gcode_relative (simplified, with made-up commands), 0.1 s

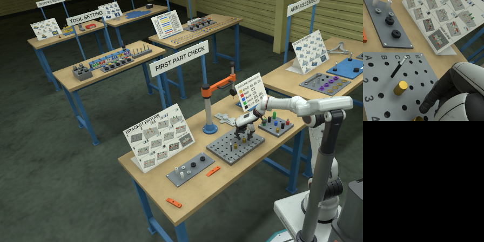R 620 150 62, 0 1 -100, 49 87 1, 22, tips 21 36 176, 22 97 178, 9 62 104, -14 57 94, -30 56 84. Base. Camera -630 732 1211, 81 -13 -57, -25 -96 -14

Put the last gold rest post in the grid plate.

G91 G1 X0.1 Y-2.7 Z21.2 A0.0 B0.0 C-0.3 S22.0
